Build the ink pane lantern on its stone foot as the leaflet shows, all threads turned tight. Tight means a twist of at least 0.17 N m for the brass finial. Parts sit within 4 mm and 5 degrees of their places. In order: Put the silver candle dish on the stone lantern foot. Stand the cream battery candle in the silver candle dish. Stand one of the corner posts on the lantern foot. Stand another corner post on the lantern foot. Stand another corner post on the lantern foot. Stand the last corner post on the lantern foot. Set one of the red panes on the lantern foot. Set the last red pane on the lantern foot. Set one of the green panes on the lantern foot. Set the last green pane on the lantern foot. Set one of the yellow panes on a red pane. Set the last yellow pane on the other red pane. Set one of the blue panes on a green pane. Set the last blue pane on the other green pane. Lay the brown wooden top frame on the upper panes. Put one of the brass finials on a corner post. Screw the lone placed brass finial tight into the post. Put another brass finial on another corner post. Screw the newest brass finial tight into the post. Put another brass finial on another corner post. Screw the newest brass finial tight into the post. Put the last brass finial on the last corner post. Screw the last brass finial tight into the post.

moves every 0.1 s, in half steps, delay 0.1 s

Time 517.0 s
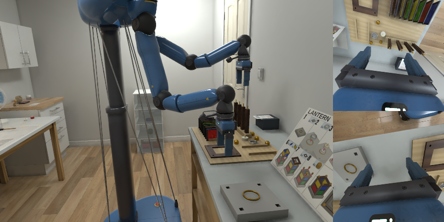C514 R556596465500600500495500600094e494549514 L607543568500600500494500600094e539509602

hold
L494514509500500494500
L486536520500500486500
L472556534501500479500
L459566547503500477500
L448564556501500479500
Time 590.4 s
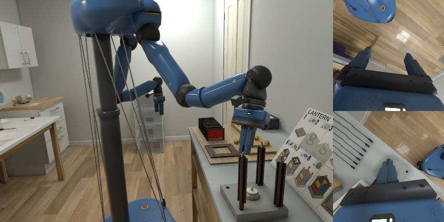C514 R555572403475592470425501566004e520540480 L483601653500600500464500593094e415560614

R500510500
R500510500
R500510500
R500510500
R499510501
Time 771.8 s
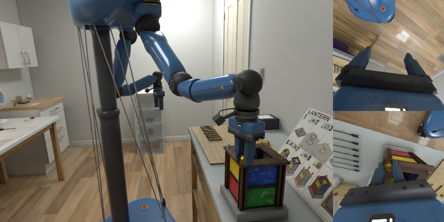C514 R554578402499600500475500597024e514526471 L483592652500600500464500593094e415550614

R500498500500608500500
R500498500500606500500
R500498500500606500500
R499500501500608500500
R499498501499608501500
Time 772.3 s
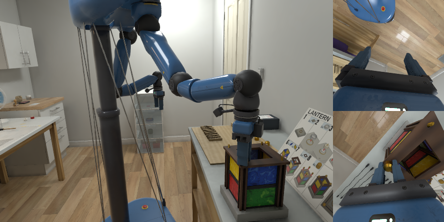C514 R554578402500600500570500571024e514526471 L483592652500600500464500593094e415550614

R499498501499608501500
R500498500500606500500
R500498500500606500500
R499498501500608500500
R499500501500608500500
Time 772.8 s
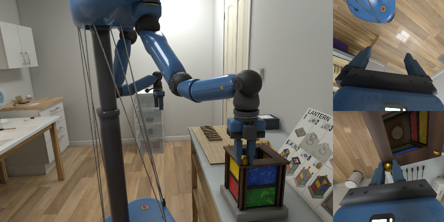C514 R554578402500600500597500477024e514526471 L483592652500600500464500593094e415550614

R499500501500608500500
R500498500500608500500
R500498500500606500500
R500498500500606500500
R501498501500608500500
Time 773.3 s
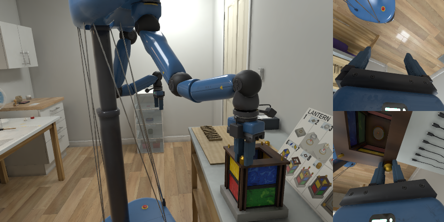C514 R554578402500600500531500405024e514526471 L483592652500600500464500593094e415550614

R501498501500608500500
R499498501500606500500
R499498501500606500500
R500498500500582500510
R501498501500536500509
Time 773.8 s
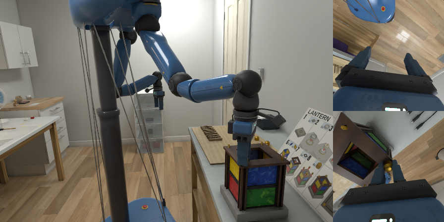C514 R554578402500600500436500423024e514526471 L483592652500600500464500593094e415550614

R501498501500502500500
R499500501501490501500
R497500500501466501500
R500500500500428500500
R500500500501404499500
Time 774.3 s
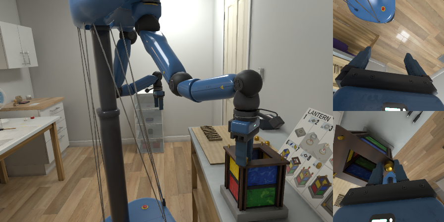C514 R554578402499600500446500416033e514526471 L483592653500600500464500593094e415550614

R500500500501396499500
R500500500500394500500
R500500500500394500500
R500498500500396500500
R500498500501396499500
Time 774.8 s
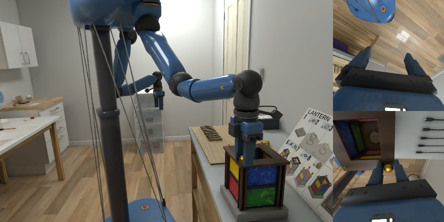C514 R554578402499600500542500409033e514526471 L483592653500600500464500593094e415550614

R499500501501394499500
R497500500500394500500
R500500500500394500500
R501500501500394500500
R500498500500396500500
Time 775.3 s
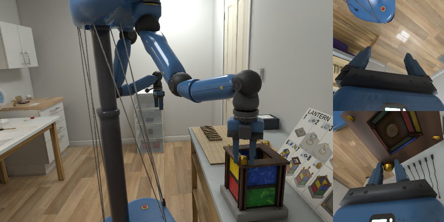C514 R554578402500600500599500487033e514526471 L483592653500600500464500593094e415550614

R500500500501396501500
R500500500501394501500
R500500500500394500500
R500498500501394499500
R499498501501396499500
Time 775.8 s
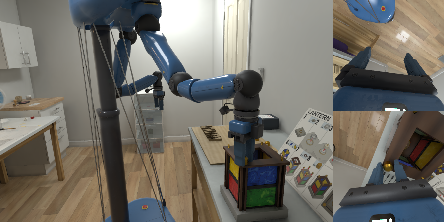C514 R554578402499600500563500577033e514526471 L483592652500600500464500593094e415550614

R500498500500396500500
R500500500500394500500
R500500500500394500500
R500500500500394500500
R500500500500394500500
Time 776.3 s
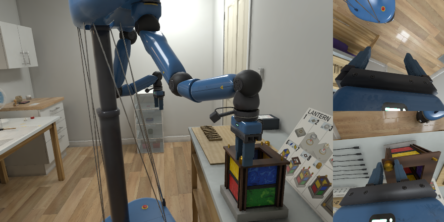C514 R554578402500600500468500595033e514526471 L483592653500600500464500593094e415550614

R500500500500394500500
R499500501500394500500
R499498501500396500500
R500498500501394499467
R500500500501394499500
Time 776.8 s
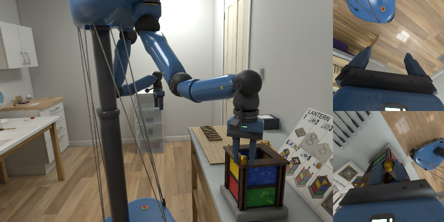C514 R554578402500600500403500523033e514526471 L483592653500600500464500593094e415550614

R499500499500418500500
R500500500500460500500
R500498500500488500500
hold
hold
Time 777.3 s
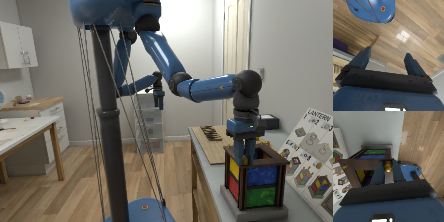C514 R554578402500600500403500474024e514526471 L483592652500600500464500593094e415550614

hold
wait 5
R500498500500544500500
R500498500500586500500
R499498501499600501500
R499498501499602501500
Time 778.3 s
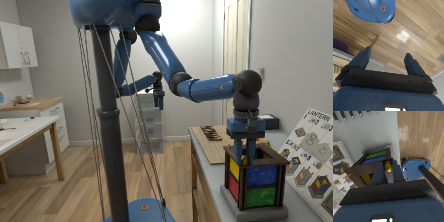C514 R554578402500600500401500516024e514526471 L483592652500600500464500593094e415550614

R499498501500602500500
R500498500500602500500
R500498500500602500500
R500498500500602500500
R499498501500604500500
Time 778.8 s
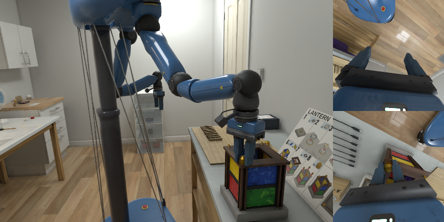C514 R554578402500600500459500591024e514526471 L483592652500600500464500593094e415550614

R499498501500602500500
R500498500501602501500
R500498500501604501500
R500498503500602500500
R500498503500602500500
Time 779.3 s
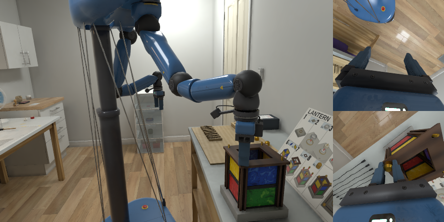C514 R554578402500600500553500585024e514526471 L483592652500600500464500593094e415550614

R499498501500602500500
R500498500500602500500
R500498500500602500500
R500498500500602500500
R500498500500602500500
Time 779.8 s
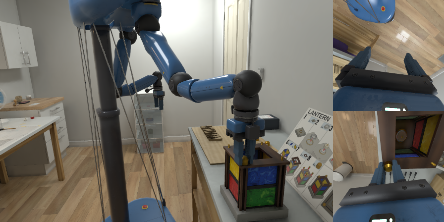C514 R554578402500600500600500503024e514526471 L483592653500600500464500593094e415550614

R500498500500604500500
R500498500500604500500
R500498503500602500500
R501498501499604501500
R500500500499598501500
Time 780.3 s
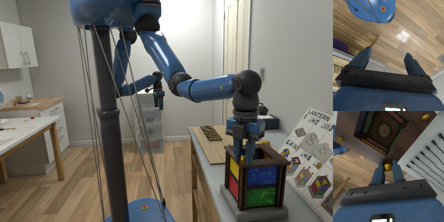C514 R554578402500600500559500419025e514526471 L483592652500600500464500593094e415550614

R500500500500560500500
R499500501500522500500
hold
hold
hold
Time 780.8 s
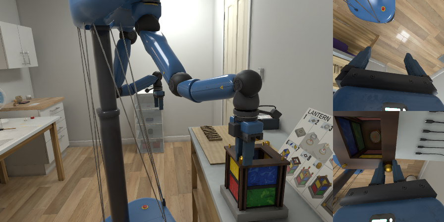C514 R554578402499600500526500403024e514526471 L483592653500600500464500593094e415550614

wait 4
R499502501500530500500
R499502501500554500500
R499500501500540500500
R499500501500516500500
hold
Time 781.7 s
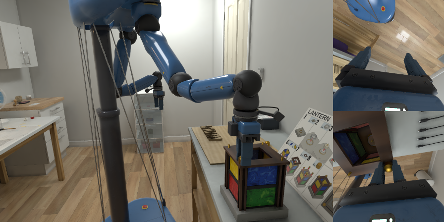C514 R554578402500600500500500400024e514526471 L483592652500600500464500593094e415550614

hold
R500500500500540500500
R500500500500578500500
R500500500500590500500
R499500501500586500500
